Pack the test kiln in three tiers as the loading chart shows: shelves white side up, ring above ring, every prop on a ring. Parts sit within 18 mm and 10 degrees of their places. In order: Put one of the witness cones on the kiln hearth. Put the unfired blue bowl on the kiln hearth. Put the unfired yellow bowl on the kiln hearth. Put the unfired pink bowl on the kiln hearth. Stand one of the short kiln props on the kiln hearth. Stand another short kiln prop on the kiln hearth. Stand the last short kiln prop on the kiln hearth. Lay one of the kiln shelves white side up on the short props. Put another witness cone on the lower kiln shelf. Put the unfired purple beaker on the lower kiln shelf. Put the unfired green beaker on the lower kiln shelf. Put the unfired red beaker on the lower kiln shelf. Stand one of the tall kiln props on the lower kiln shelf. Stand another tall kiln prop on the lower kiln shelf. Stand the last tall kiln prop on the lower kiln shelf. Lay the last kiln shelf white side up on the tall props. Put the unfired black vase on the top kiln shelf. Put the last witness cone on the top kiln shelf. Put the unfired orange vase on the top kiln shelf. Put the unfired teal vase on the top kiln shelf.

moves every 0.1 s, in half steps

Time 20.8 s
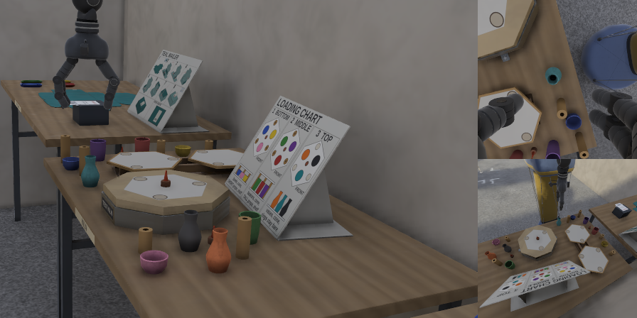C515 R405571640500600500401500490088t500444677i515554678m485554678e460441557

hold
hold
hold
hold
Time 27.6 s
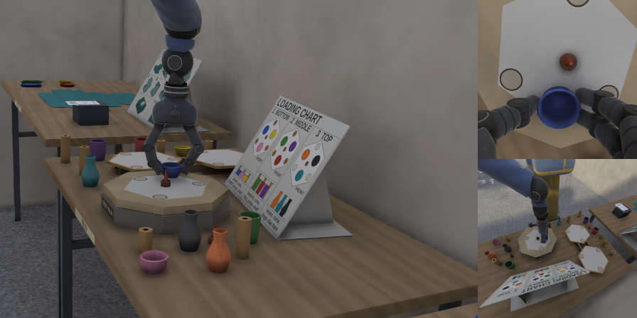C515 R467604613500600500400500494042t500467676i515532677m485532678e454465519

hold
R496496502
hold
hold
R497496504
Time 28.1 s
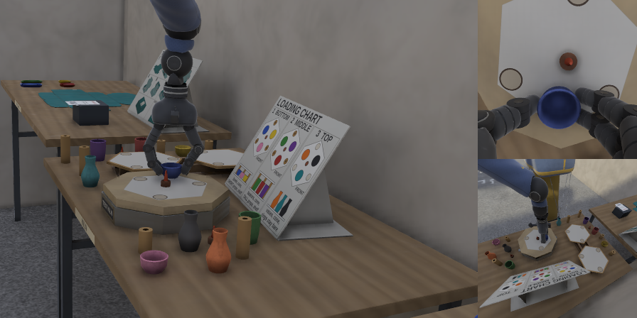C515 R467604613500600500400500494042t500467676i515532677m485532678e454465519

hold
hold
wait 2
R498502501
R499506503
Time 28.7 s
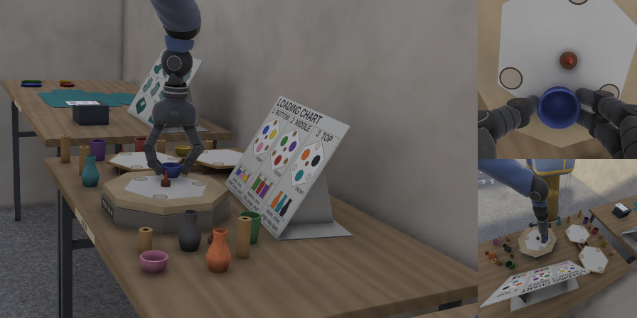C515 R467604613500600500400500494042t500467676i515532677m485532678e454465520

R496506502
R496506502
R497506499
R497506499
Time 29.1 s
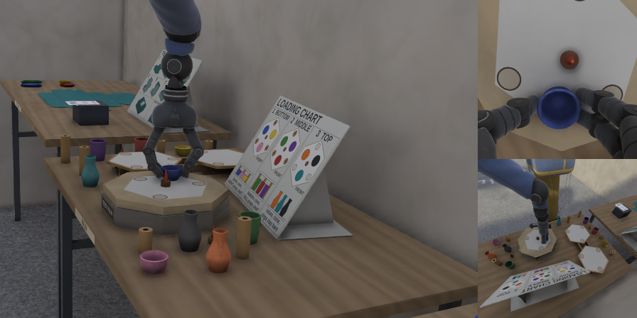C515 R467606613500600500400500494042t500467676i515531677m485532677e455466520

R496496502
hold
hold
R497498499
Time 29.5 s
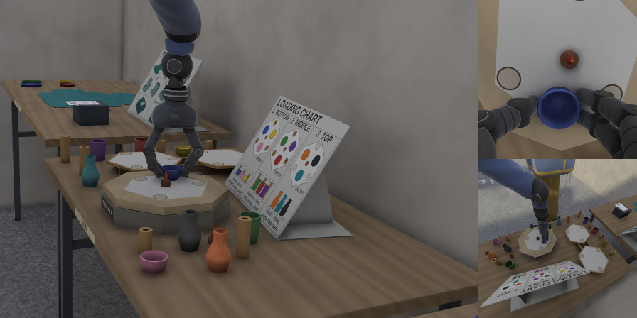C515 R467606613500600500400500494042t500467676i515531677m485532677e455467520

hold
hold
Rt500506499i500496499m500495499
R498496501t500501500i500499500m500499500
Rt500499500i500501500m500501500
